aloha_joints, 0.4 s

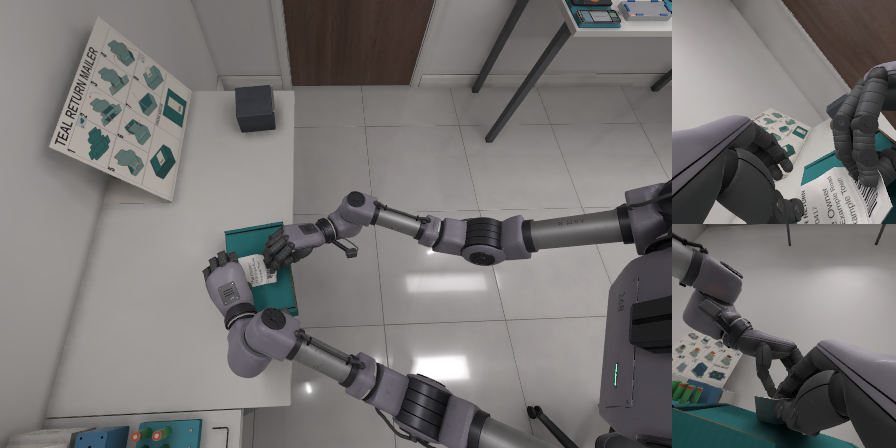R joints 39 -10 55 91 -48 -76, 699 70 894, 39 81 -44, 47 24 85, 0, tips 14 48 122, 21 55 125, 5 59 125, -12 58 120, -31 59 109. L joints 48 -2 60 48 -53 -49, 776 113 917, 44 -37 -82, -63 53 -57, 30, tips 15 -25 125, 22 -69 125, 5 -69 125, -13 -70 121, -33 -70 109. Torso joints 382. Base. Camera 500 231 1667, 13 -38 -91, -92 -39 3
[0.838, -0.026, 1.043, 0.835, -0.919, -0.857, 0.31, 0.015, -0.025, 0.125, 0.022, -0.069, 0.125, 0.005, -0.069, 0.125, -0.013, -0.070, 0.121, -0.033, -0.070, 0.109, 0.672, -0.170, 0.960, 1.594, -0.829, -1.335, 0.00, 0.014, 0.048, 0.122, 0.021, 0.055, 0.125, 0.005, 0.059, 0.125, -0.012, 0.058, 0.120, -0.031, 0.059, 0.109, 0.382, 0.000, 0.000, 0.000]

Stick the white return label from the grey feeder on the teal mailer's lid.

[0.879, -0.049, 0.923, 0.858, -0.856, -0.922, 0.31, 0.015, -0.025, 0.124, 0.023, -0.069, 0.126, 0.005, -0.069, 0.126, -0.013, -0.070, 0.121, -0.033, -0.070, 0.109, 0.642, -0.182, 1.007, 1.558, -0.797, -1.304, 0.00, 0.021, 0.079, 0.104, 0.019, 0.025, 0.107, 0.005, 0.046, 0.118, -0.012, 0.052, 0.118, -0.032, 0.059, 0.109, 0.381, 0.000, 0.000, 0.000]
